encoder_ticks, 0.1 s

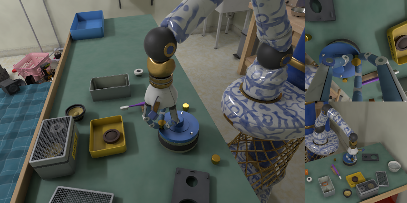R joints 0 25 13 95 -6 60 78, 529 79 967, 0 1 -100, 43 -90 -1, 19, tips 0 -17 145, 16 6 145, -11 14 145. Torso joints 497. Base. Camera 684 469 1413, -24 -72 -65, -94 35 -4
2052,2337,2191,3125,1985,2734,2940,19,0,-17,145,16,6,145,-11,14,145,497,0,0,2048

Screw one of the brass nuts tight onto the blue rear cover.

2024,2334,2155,3127,2004,2733,3091,4,0,-3,138,-7,1,133,4,-5,133,497,0,0,2048
